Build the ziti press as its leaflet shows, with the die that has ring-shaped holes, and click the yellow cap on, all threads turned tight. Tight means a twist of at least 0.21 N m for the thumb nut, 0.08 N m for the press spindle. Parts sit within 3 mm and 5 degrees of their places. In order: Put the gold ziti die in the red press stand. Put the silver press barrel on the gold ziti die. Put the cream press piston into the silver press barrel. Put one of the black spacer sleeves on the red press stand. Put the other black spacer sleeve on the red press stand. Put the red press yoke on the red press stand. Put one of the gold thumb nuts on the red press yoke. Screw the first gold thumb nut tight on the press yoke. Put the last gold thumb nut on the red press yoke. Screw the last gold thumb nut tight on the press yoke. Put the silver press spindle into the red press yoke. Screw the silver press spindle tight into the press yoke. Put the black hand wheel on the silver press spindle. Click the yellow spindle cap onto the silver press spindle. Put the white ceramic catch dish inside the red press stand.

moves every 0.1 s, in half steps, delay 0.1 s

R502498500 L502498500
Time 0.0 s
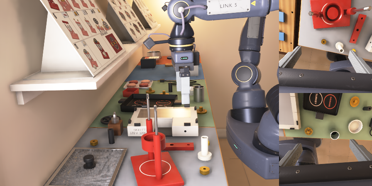C516 R547547611500600500500500600110e623503598 L525565453500600500500500600110e603505447

B498504498
B493514493
L504500498 B486527487
B480539481
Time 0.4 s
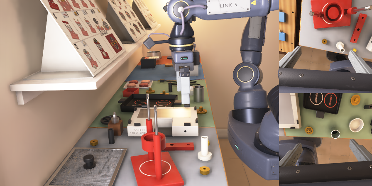C516 R551547607500600500502500600110e628503593 L526565450500600500502500600110e605505442

B476547477
B474552475
B473552475
B476547477
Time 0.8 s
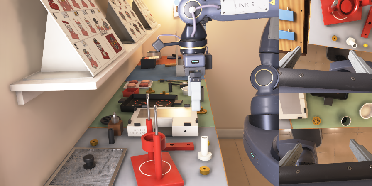C516 R568546590500600500509500600110e643503571 L532565435500600500509500600110e609505422

B480539481
B486528486
B493513493
hold
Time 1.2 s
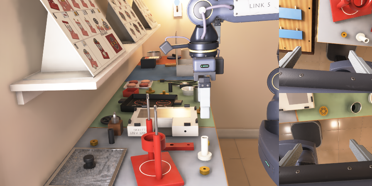C516 R577546579500600500513500599110e651503558 L535565426500600500513500599110e611505411

hold
hold
hold
hold
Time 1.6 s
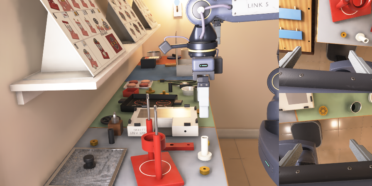C516 R577547580500600500513500599110e651503558 L534565427500600500513500599110e611505411

hold
hold
R490500502500492500500 L506506525500502502460
R478502503500484500500 L513516552501506506460
R465504507500478500500 L518524580500508508460
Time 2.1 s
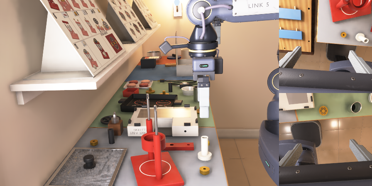C516 R575547580500600500509500600110e649503560 L535566430499600500515500599110e612504411

R454504507500472500500 L520528598500510510500
R451504508500468500500 L522530606503510512460
R449504509500466500500 L523532608505510511460
R449504509500466502500 L525532607505512511461
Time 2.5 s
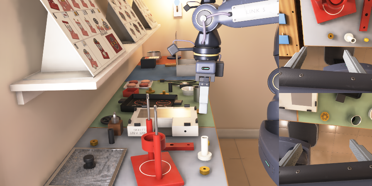C516 R566548582501600500488500599110e639504566 L539573451492600501521501598070e611504412

R448506507500468502500 L523532610504512509500
R450506506500468502500 L523532610504512509500
R452504508500470500500 L523532610505510511500
R465502507500476500500 L525530607505510511500
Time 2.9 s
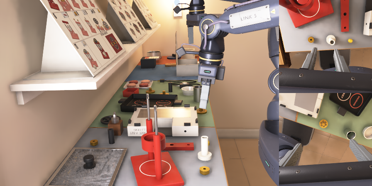C516 R554549584500600500465500594110e629506572 L543580474485599505530500596038e604504416

R476502502500482500500 L525530607505512511500
L525532609505512511500
L522530606504512509500
R502498500 L522530606504512509500
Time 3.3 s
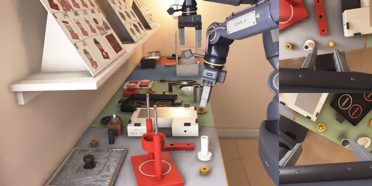C516 R550550585501600500455500589110e625507573 L548587497478597509537500593038e594504428

L523532608505510511500
L523532608507510511500
L523530608507512511500
L523530608507512511500
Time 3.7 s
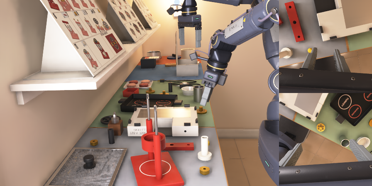C516 R549550585500600500455500589110e625507573 L553594521472595514544500590038e587507445

L522530606507510511500
L522530606507510511500
L522530606506512509500
L522530606506512509500
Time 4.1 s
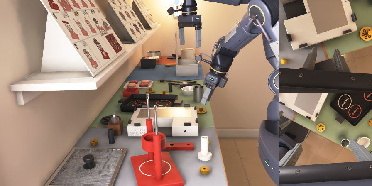C516 R550550585500600500455500589110e625507573 L558600544466592520551501586038e585512465

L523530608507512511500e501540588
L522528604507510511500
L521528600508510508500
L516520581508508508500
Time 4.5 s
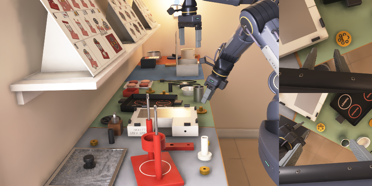C516 R550550585500600500455500589110e625507573 L563607567462589526558501581038e587521483

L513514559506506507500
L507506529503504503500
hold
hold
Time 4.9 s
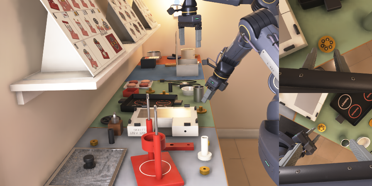C516 R550550585500600500455500589110e625507573 L565610578460587530561500579038e588525489

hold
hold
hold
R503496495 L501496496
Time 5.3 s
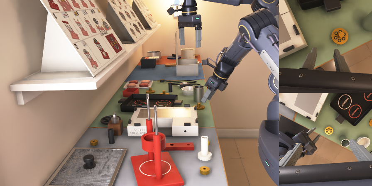C516 R550550585500600500455500589110e625507573 L565610577460587530561500579038e588525489

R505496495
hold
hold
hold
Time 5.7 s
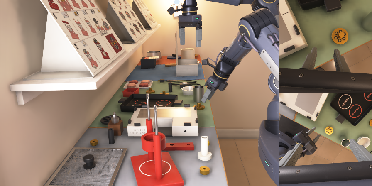C516 R550549585500600500455500589110e625507573 L565610577460587530561500579038e588524489

R509498520500506500500 L500498502500508500500
R518498547500516502500 L498498507500518500500
R529498573500524502500 L497498513500526500500
R534498588500530500500 L496498517500532500500
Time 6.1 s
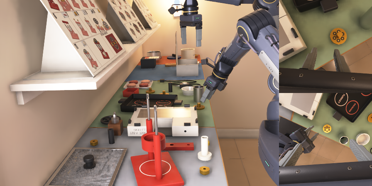C516 R553549594500600500465500594110e627507573 L564610579464587535570500572038e585525488

R536498596500532500500 L496498517500534500500
R535498599500532500500 L496498516502536500500
R537498600502532500500 L496498516502536500500
R537498600502532500500 L496498517500536500500
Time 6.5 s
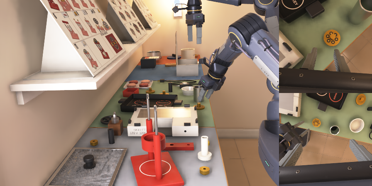C516 R560549615500600499488500599110e626509576 L563610583475587543586500551038e578528485

R536498596502532500500 L496498517500536500500
R535498592500532500500 L498498515500536500500
R529498575500526500500 L496498516500536500500
R521498550502518500500 L498500515500534500500
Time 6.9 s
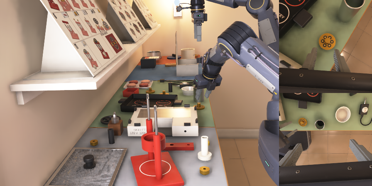C516 R567549635500600499510501600110e621513582 L562610587487587548596500527038e569535484

R510498522 L499498511502526500500
L499498504502518500500
L500498502500510502500
hold
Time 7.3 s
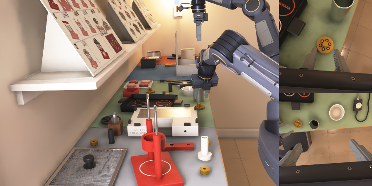C516 R568549638500600500513500599110e620514584 L561610589494587549599500513038e565539484

L502498500500500500500
hold
hold
hold
L501516506
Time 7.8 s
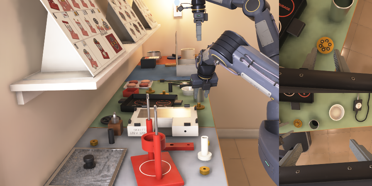C516 R568549638500600500513500599110e620514584 L561610589494587549599500513038e565539484

L500532516e495530522
L499540521
L497538521
L499534519
